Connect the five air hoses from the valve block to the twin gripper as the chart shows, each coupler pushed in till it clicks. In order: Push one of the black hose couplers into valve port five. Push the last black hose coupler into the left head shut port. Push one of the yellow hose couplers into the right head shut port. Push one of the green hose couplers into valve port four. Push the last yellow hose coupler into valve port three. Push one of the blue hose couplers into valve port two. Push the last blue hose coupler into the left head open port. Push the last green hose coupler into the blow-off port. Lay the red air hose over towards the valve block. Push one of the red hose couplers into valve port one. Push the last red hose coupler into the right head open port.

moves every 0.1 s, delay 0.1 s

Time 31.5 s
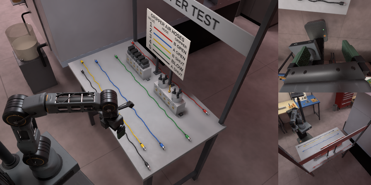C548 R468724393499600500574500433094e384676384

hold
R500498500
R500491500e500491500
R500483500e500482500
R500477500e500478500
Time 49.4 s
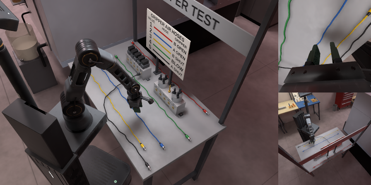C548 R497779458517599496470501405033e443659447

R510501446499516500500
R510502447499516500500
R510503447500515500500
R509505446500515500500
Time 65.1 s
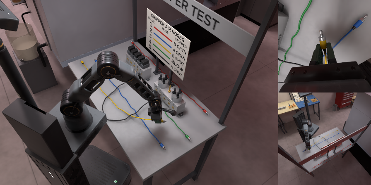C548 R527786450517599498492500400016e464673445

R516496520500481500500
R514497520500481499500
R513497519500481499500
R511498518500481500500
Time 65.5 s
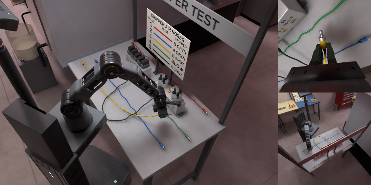C548 R535784459517598504524500403016e466675448

R508499518500481500500
R506502518500481500500
R505510518500483500500
R505518516500485500500
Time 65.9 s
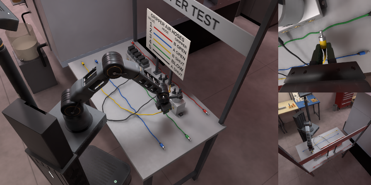C548 R537787467515599508550500413016e469679451

R505523511500490500500
R504523505
R502514501
hold
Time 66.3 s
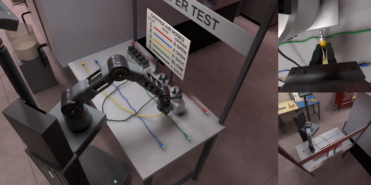C548 R539795469515599509555500416016e474685453

R500500500
hold
R500500500
hold
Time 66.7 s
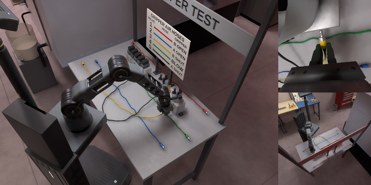C548 R539795469515598509555500416016e474685453

hold
hold
hold
hold
hold
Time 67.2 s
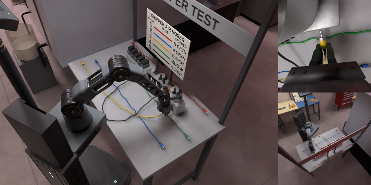C548 R539795469515598509555500416016e474685453

R502499503
R504499505501500500500
R506499505
R507500505
R509500506
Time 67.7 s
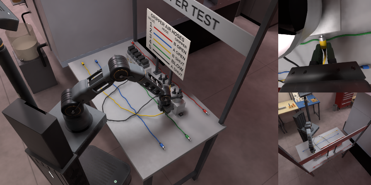C548 R541795471514598510555500416016e475686454

R511500507
R513500508
R515499509
R514499508
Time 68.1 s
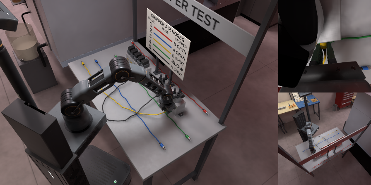C548 R543795473512599509555501416016e476689455

R511499507
hold
hold
R505500502
R500500499
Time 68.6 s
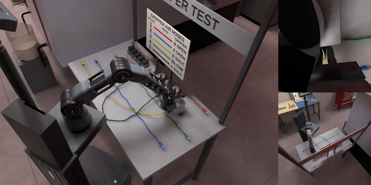C548 R543795473512599509554501416016e476689455

R498500499
R498499499500500499516
hold
hold
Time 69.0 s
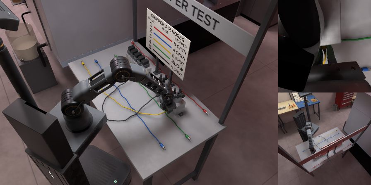C548 R543795473515598509554500416016e476688455

R499499499
hold
hold
hold
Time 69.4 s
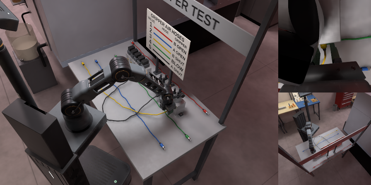C548 R543795472515598509555500416032e476688454

R499500501
hold
R500500500
hold
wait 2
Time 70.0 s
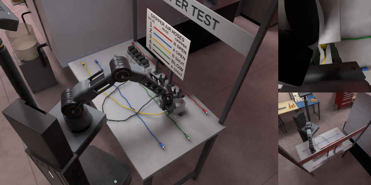C548 R543795472515598510555500416032e476688454

R493488498
R485475496
R477465495500499500500
R470463497500498501500
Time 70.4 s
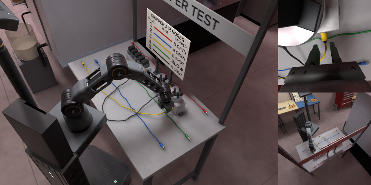C548 R537786471515598510555500416032e469679453

R461469506500495501500
R455478515500493500500
R452486521500491500500
R451490524500490501500
